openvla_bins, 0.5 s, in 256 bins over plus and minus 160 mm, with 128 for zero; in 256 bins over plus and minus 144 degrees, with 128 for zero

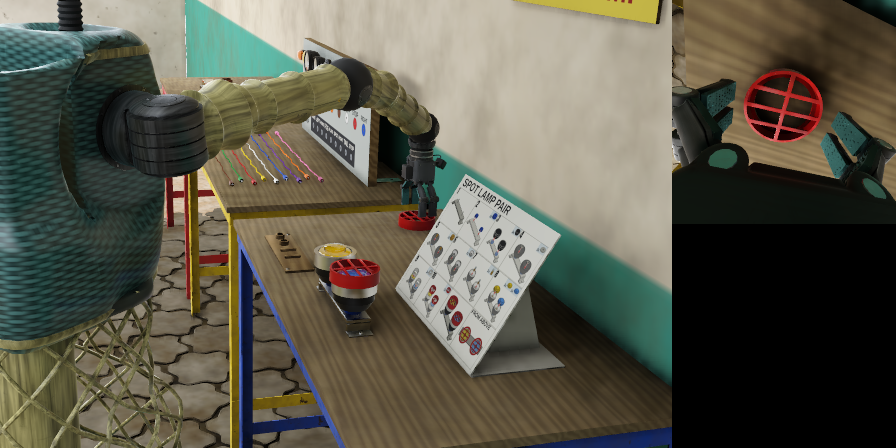R 226 -38 2426, -3 95 30, 30 30 -91, 112. Base. Camera 751, 3 -95 -31

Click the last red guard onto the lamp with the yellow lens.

126 150 135 128 128 128 255 128 128 128
